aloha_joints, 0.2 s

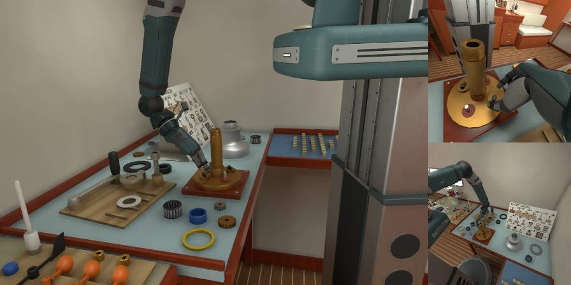R joints 27 74 90 56 -133, 332 -179 79, -38 -30 -87, -45 89 -10, 22, tips 15 21 125, 15 73 126, 7 42 71. Torso joints 860. Base. Camera 293 646 408, 0 -95 -30, -100 1 -4
[0.473, 1.299, 1.579, 0.972, -2.325, 0.23, 0.015, 0.021, 0.125, 0.015, 0.073, 0.126, 0.007, 0.042, 0.071, 0.860, 0.000, 0.000, 0.000]

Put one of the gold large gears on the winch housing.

[0.434, 1.151, 1.831, 0.662, -2.174, 0.39, 0.016, 0.011, 0.124, 0.015, 0.083, 0.125, 0.007, 0.044, 0.074, 0.860, 0.000, 0.000, 0.001]
